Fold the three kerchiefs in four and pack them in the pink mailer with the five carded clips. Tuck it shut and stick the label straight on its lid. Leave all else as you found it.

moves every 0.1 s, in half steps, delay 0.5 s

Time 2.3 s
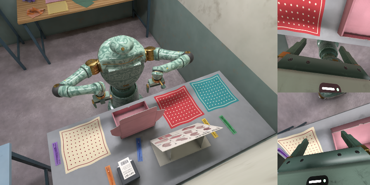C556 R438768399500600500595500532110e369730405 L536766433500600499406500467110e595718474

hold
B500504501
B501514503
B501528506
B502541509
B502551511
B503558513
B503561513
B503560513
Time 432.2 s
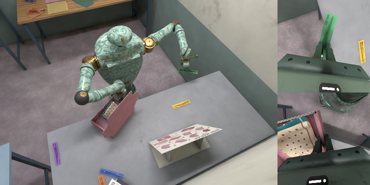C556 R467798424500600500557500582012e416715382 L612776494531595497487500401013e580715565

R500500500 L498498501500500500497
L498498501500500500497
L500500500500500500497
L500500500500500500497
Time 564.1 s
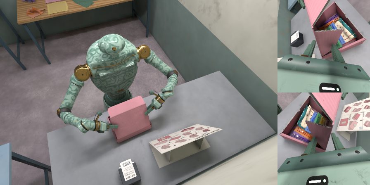C556 R462768358573563524567439457050e369765382 L517768384434563460510561579053e573763468

R491528518470492491500 L489528517474508484500
R493528517471492492500 L489526514477508485500
R495518512482494496500 L493516508486506489500
L496506502494502497500
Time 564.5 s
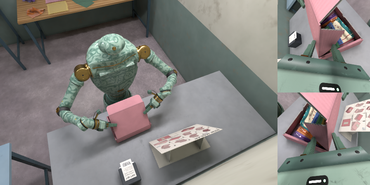C556 R459772362574563524567438459051e365768387 L514772388435563459511562578053e573766473

hold
hold
hold
hold
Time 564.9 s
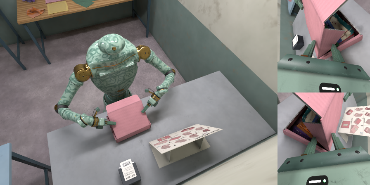C556 R457777366576563516564428475051e359770394 L512778391439563452522572566053e571771479

hold
hold
hold
hold
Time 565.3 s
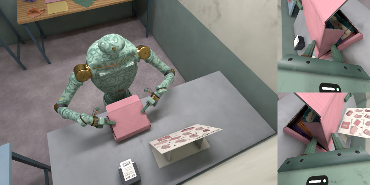C556 R457778367577562515564427477051e359770395 L512778392439562451524573564053e571772480

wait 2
R502502499498500501500 L503498501
R501500497496494509500 L517490507
R500496496491486518500 L534480514500500500503
R498496496490484523500 L537472515
R496496497490484521500 L528470515502498499503
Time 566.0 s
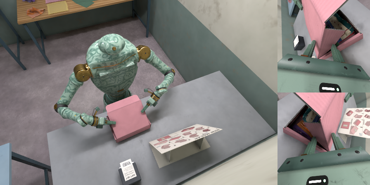C556 R457778367577562515564427477051e359770395 L512778392439562451524573564053e571772480

R497498499494490514500 L513468511508494498500
R500500500497494506500 L503466510517488498504
R500502500499498503500 L493462508523484497500
L489458510526482498504
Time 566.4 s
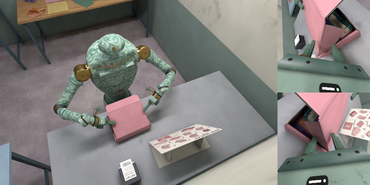C556 R457778366570569517571431484051e360768391 L516776393440563451524573564056e573770482

L486454512526482498500
L484454513526482498504
L480458510525482496500
L480464510527480495504
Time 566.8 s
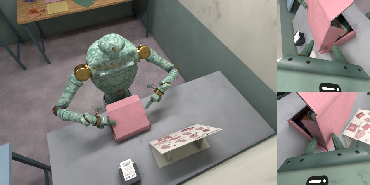C556 R456777365563576519578438492051e362763385 L518768396444568453519566573063e578761480

L477472507527480495500
L478482505525482496503
L473492500526482498500
L470498498526482498500
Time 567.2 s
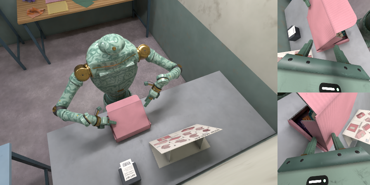C556 R456778365563576519578438491051e362763385 L515758398452577459510551585071e581749471

L461502495525480496500
L455502492525480496505
L448504491526482498500
L444502488526482498503e457470434
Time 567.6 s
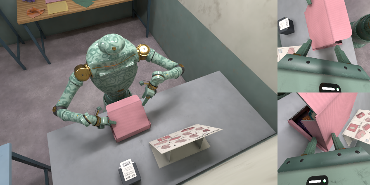C556 R456778365563576518578438491051e362763385 L511754399459585466500537593078e581741463

L442502487525482496500
L442504487525480496500
L444504488525480496500
L446504487523482497500
